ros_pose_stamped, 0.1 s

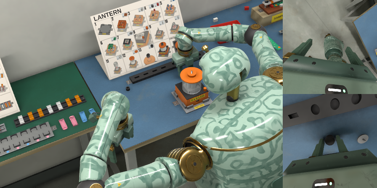R 586 -279 18, 0 0 -100, -32 -95 0, 40. L 350 299 217, 0 0 -100, 32 -95 0, 110. Base. Camera -483 887 1471, 54 -46 -71, -69 -72 -7
right_pose: {position: {x: 0.5859, y: -0.2792, z: 0.0184}, orientation: {x: 0.987, y: -0.163, z: -0.001, w: 0.000}}
right_gripper: {position: 0.0395}
left_pose: {position: {x: 0.3498, y: 0.2990, z: 0.2175}, orientation: {x: 0.986, y: 0.164, z: 0.000, w: 0.001}}
left_gripper: {position: 0.1100}
base: {forward: 0.0000, left: 0.0000, turn_left: 0.000}

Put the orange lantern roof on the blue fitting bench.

right_pose: {position: {x: 0.5855, y: -0.2793, z: 0.0388}, orientation: {x: 0.987, y: -0.163, z: -0.001, w: 0.000}}
left_pose: {position: {x: 0.3499, y: 0.2991, z: 0.2174}, orientation: {x: 0.986, y: 0.164, z: 0.000, w: 0.001}}
base: {forward: 0.0000, left: 0.0001, turn_left: 0.000}
